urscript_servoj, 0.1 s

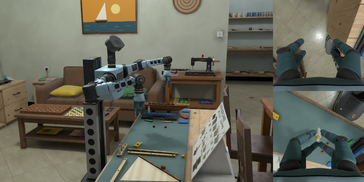R joints 102 96 -90 127 95 -101 -82, 341 -381 135, 0 -2 -100, -41 91 -2, 8, tips 19 -13 130, 19 11 131, -19 6 128, -19 -6 129. L joints 99 77 -85 102 -85 102 -64, 440 394 161, 0 0 -100, 1 -100 0, 74, tips 19 45 131, 19 -45 131, -19 -45 131, -19 45 131. Torso joints 610. Base. Camera 694 -2080 687, -21 95 -23, 98 21 -2
servoj([1.7822, 1.6740, -1.5694, 2.2227, 1.6635, -1.7566, -1.4354]) # right
rq_move(237) # right
set_thumb([0.019, -0.013, 0.130]) # right
set_index([0.019, 0.011, 0.131]) # right
set_middle([-0.019, 0.006, 0.128]) # right
set_ring([-0.019, -0.006, 0.129]) # right
servoj([1.7202, 1.3437, -1.4841, 1.7775, -1.4884, 1.7866, -1.1157]) # left
rq_move(87) # left
set_thumb([0.019, 0.045, 0.131]) # left
set_index([0.019, -0.045, 0.131]) # left
set_middle([-0.019, -0.045, 0.131]) # left
set_ring([-0.019, 0.045, 0.131]) # left
set_torso([0.610])
set_base([0.000, 0.000, 0.0000])

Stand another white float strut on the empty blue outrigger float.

servoj([1.7772, 1.4620, -1.5277, 2.3091, 1.7541, -1.7351, -0.9801]) # right
rq_move(255) # right
set_thumb([0.019, -0.006, 0.128]) # right
set_index([0.019, -0.001, 0.126]) # right
set_middle([-0.019, 0.000, 0.126]) # right
set_ring([-0.019, 0.000, 0.126]) # right
rq_move(85) # left
set_thumb([0.019, 0.045, 0.132]) # left
set_base([0.000, 0.000, 0.0001])
